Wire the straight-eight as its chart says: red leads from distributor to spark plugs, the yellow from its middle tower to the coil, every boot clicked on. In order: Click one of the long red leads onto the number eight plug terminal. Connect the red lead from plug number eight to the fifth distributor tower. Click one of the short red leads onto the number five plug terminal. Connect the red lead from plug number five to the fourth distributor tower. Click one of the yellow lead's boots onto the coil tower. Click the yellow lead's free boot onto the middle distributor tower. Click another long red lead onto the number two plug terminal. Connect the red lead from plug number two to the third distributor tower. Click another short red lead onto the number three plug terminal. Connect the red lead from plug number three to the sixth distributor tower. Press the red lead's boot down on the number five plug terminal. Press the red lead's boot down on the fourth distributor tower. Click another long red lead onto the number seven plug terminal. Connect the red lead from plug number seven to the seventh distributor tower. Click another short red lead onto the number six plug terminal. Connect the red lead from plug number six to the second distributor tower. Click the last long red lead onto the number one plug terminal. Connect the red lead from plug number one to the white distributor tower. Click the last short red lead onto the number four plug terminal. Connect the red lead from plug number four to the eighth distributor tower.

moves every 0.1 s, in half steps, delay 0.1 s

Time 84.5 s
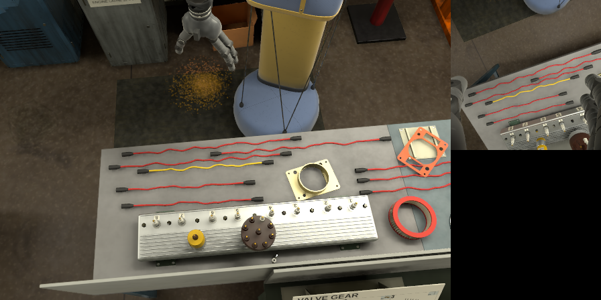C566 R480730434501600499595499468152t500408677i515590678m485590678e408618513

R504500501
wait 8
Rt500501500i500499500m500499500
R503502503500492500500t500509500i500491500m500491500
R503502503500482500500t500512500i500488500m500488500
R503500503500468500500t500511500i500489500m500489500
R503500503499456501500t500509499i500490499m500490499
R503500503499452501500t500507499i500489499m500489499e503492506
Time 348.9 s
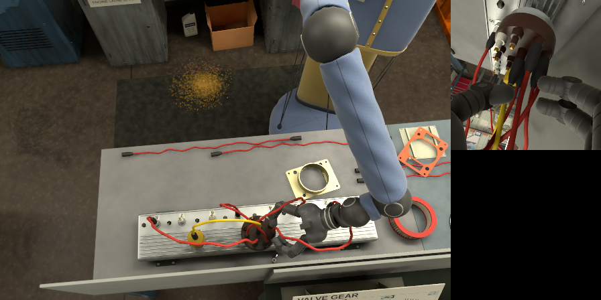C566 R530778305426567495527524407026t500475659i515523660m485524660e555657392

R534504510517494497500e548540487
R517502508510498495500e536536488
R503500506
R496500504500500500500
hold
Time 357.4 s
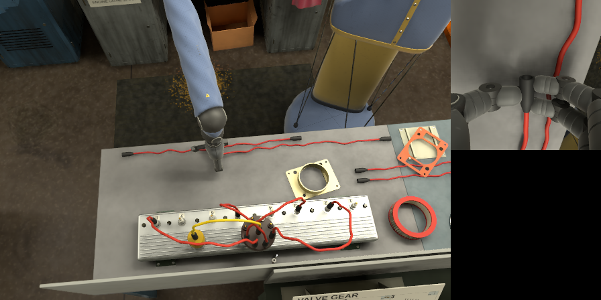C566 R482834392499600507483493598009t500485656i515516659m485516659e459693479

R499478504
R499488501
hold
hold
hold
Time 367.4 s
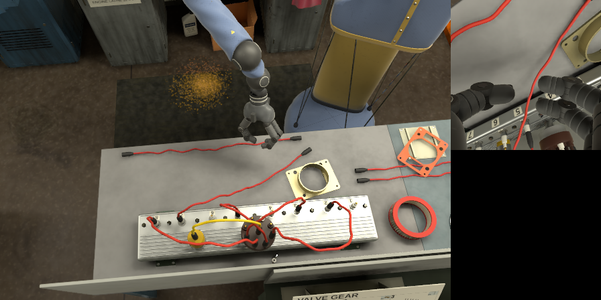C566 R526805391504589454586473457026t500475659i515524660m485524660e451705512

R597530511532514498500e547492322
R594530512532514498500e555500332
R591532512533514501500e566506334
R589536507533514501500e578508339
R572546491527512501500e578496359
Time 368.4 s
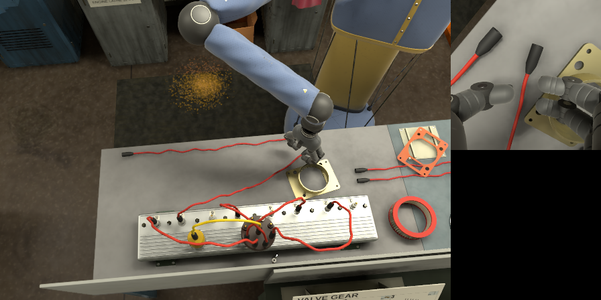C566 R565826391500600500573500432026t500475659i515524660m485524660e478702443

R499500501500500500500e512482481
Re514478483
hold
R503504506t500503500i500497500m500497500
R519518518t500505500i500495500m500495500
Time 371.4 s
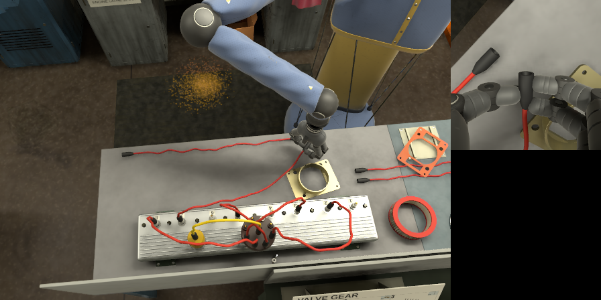C566 R570827395501600497576497434009t500483657i515515660m485514659e479701441

R477464495463480495500t500517490i500484492m500486492
R476458494455476496500
R474458492450474497500t500519488i500482490m500484491
R476456491450476500500t500521487i500480489m500482490e441528623
R474458489452478501500t500522486m500481489e448524627
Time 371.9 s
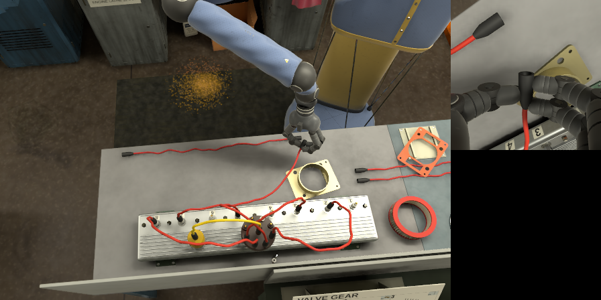C566 R564816392507592461587475457009t500483657i515515660m485513659e464702466

R477462484453480503500e454534627
R477466478455482504500e464550626
R475470471456482505500e472558620
R474472464456484505500e485560604
R471474458455486507500e492560584
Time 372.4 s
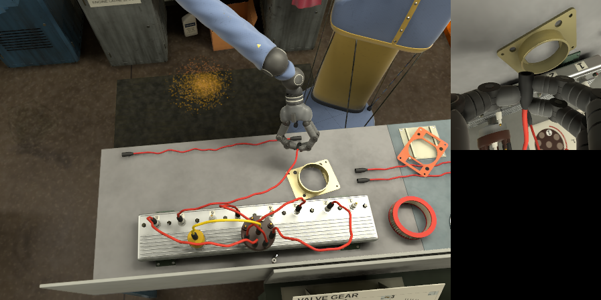C566 R558806385513570430594468485008t500483657i515515660m485513659e454710499

R470476456454486508500e497556561
R469476451451488508500e502556538
R465474447449490510500e508556515
R460476443447490513500e511558494
R453480439448492514500e512556478
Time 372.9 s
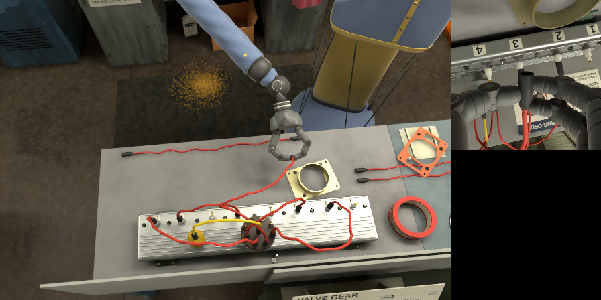C566 R550798370517538409597477508008t500483657i515515660m485513659e453723515

R444488436452496513500e513552466
R439494434459498511500e516546457
R434502433466500509500e516540451
R446508435475500506500e517536444
R464508442482500505500e517532444
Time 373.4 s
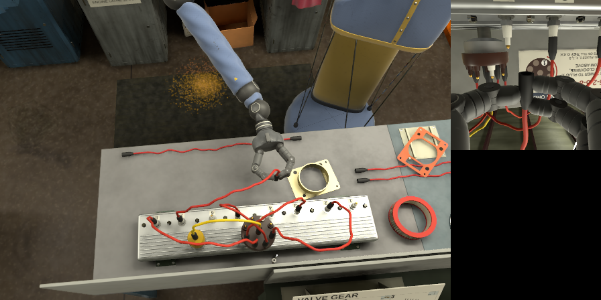C566 R534795352518506402598493518008t500483657i515515660m485513659e455734509

R482508447489500503500e518528443
R496508446t500521487m500482490e520528441
R503508445497502500500t500519489i500482491m500484492e521524437
R507508443e521520434
R507508449m500484491e520516441
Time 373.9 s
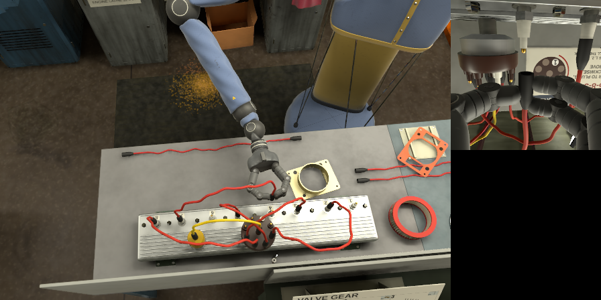C566 R531797335518499402598496518009t500483657i515515660m485513659e459740497

R506506462e518514451
R505502477t500521487i500480489m500482490
Rt500519489i500482491m500484491
Rt500516491i500485492m500486493
hold
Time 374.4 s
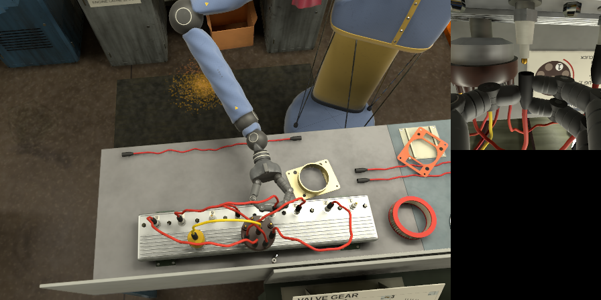C566 R533798327518499402598496518009t500483657i515515660m485513659e462742489

hold
hold
R497508503500500503500
R495516506
R495518506
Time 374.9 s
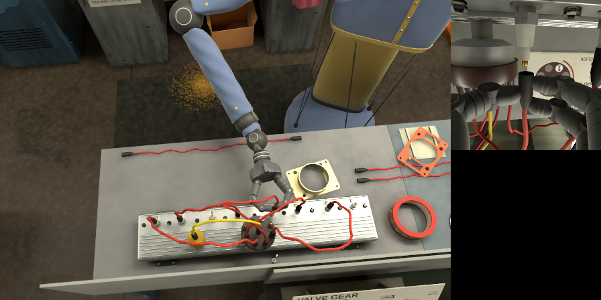C566 R533799327518499402598497518009t500483658i515515660m485513660e462742489

R496518504499500501500
R500516503
R500516503
R499516504
R497518503t500519489i500483491m500484491
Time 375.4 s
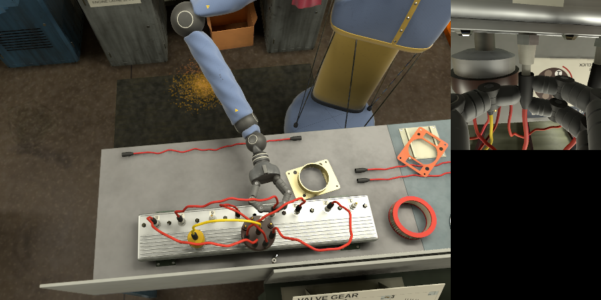C566 R532804328518499402598498518009t500483657i515515660m485514660e463745488

R499514501t500521487i500481490m500482490
Rt500523485i500479488m500481488
R499506501
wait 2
R499504501t500522486m500481489
R499502501t500516490i500485492m500487492
Rt500504497i500497497m500499497
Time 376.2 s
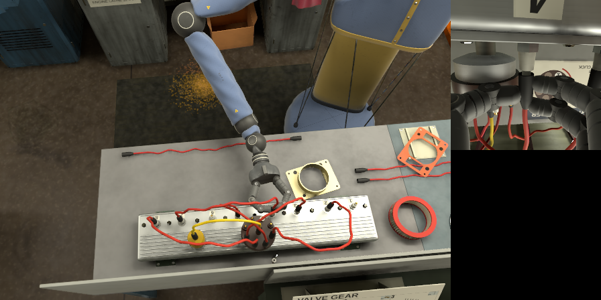C566 R532805328518499402598498518008t500483657i515515660m485513660e463746488

R499500501t500495501i500505500m500507500
Rt500493501i500507500m500508500
R500498503500500500500t500493502i500506501m500508501
R500498503506500503500m500504501
R499498504513500507500t500499500i500501500
R497498506523502511500t500501500m500499500e487452490
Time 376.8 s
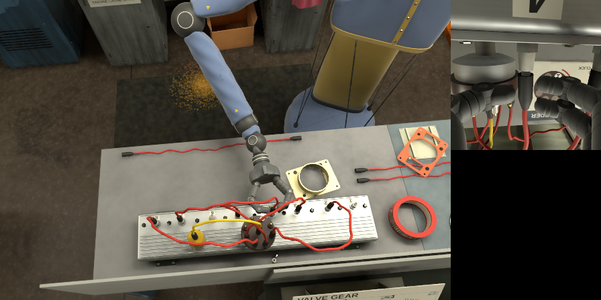C566 R532805328518501402598498518024t500476659i515522660m485522660e463744488

R497498506533502517500m500499500
R499500504542500523500
R497500506547498523500
R497498506547498523500
R496498504547498523500
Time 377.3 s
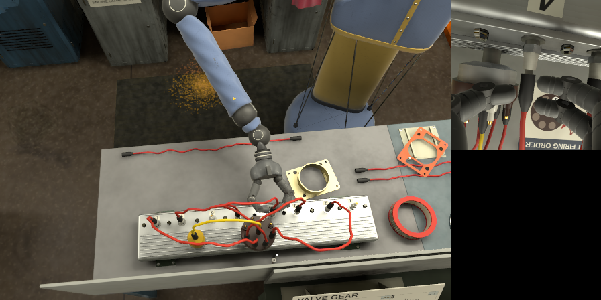C566 R532806329514534407598509518023t500477659i515522660m485522660e458727489

R499500504549498524500e515420423
R496498504550498523500
R494498503547498520500
R497498503543496519500e542434394
R499498504536498515500
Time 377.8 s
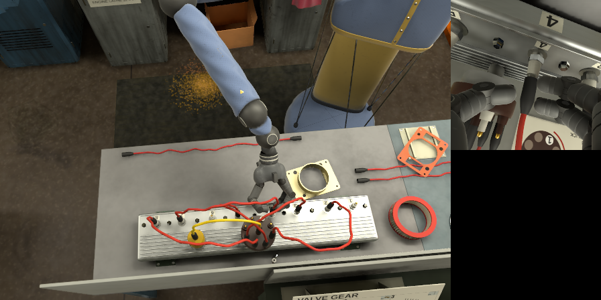C566 R531807330505571430594520526023t500477659i515522660m485522660e461707474

R499498501524500509500
R500502503514500505500
hold
hold
R500500503
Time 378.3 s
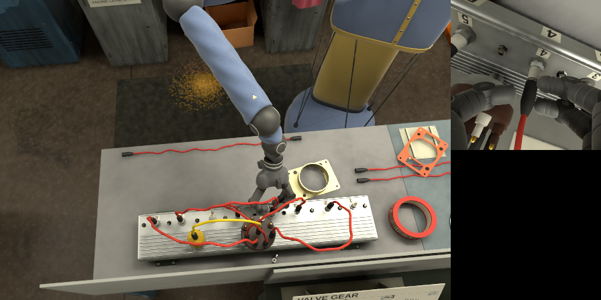C566 R530807330500583444592522531023t500477659i515522660m485522660e466698462

hold
hold
R500500503503498503500t500505500i500495500m500495500
R501500501504498504500
R501500499504500504500i500495500m500495500
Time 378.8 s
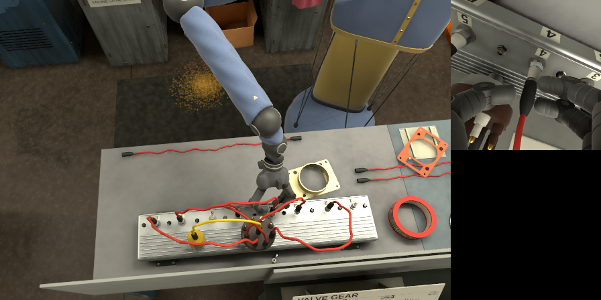C566 R531807330499583445592522532021t500478659i515522660m485521660e467698461

R500502500504500504500t500503500i500495500m500499500
Rt500503500i500495500m500501500
Rt500503500i500495500m500501500
Rt500498500i500495500
Ri500495500
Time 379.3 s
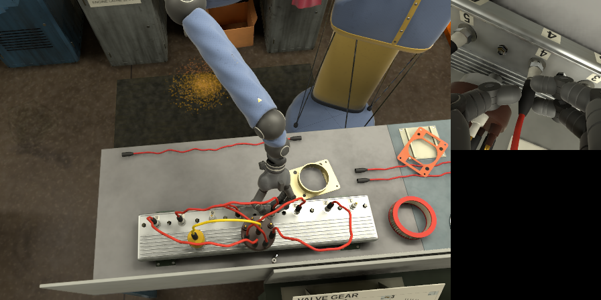C566 R531807330497585447591524533010t500483659i515514660m485518660e468696458

R500500503i500495500
Rt500504498i500498499m500497499
Rt500514493i500492495m500489495
Rt500521487i500486491m500483491
Rt500521486i500485490m500481489
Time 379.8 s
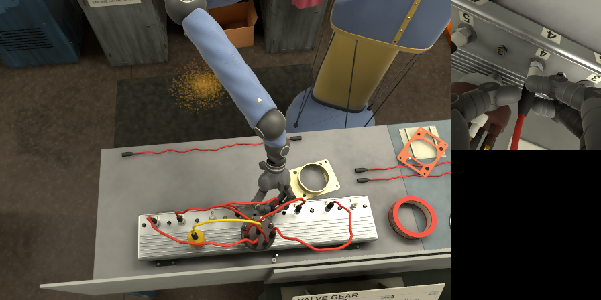C566 R531808330497585447591524533005t500485657i515507659m485517660e469696458

Rt500520487m500479488
R502498504i500492496m500477488
R502494504
R502490504t500520487i500491495m500476487
R502486504i500491494m500475486
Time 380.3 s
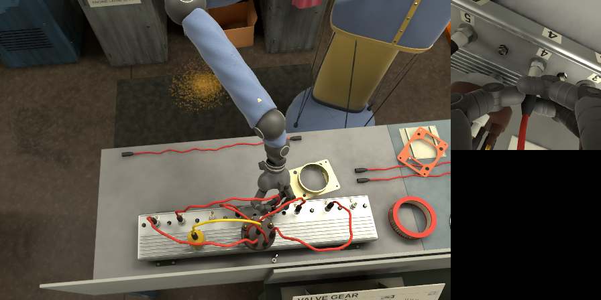C566 R531807330497585447591524533000t500488657i515499655m485518661e469696458

R502482504
R502478504
R500470503t500519487i500491494
R497464503t500516490i500494496m500478488
R497468503t500513493i500496498m500481490
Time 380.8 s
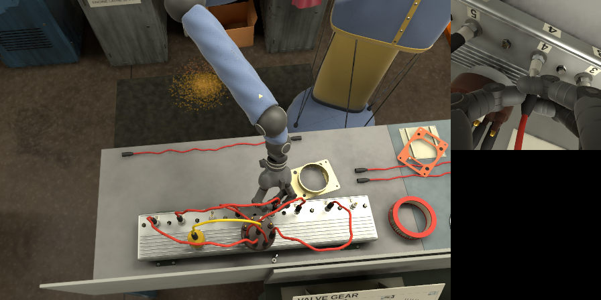C566 R531802330497585447591524533000t500489657i515499656m485518661e468694459

R499478504t500509495i500499499m500483492e509490484
R500490503t500508496m500484492
Ri500499499
hold
hold
